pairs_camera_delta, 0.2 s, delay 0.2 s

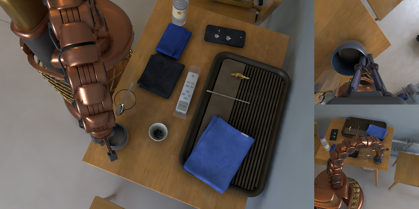R -188 127 945, -11 40 91, -87 40 -29, 5. Camera 999, -1 -33 -94

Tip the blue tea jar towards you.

position x=-2 y=+4 z=-6 rotation rx=+3.7 ry=+14.5 rz=-5.1 grip=-5
